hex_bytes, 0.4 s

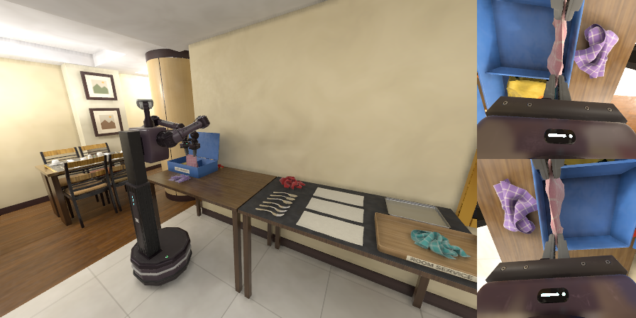R -457 437 1781, -10 99 6, 55 0 84, 5. L -552 436 1844, 10 99 -7, -55 0 -84, 5. Base. Camera 656, -1 26 96, 100 3 0

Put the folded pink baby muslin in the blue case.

77F815B0E800800800F1C7C37E4B12800800800F07800800800
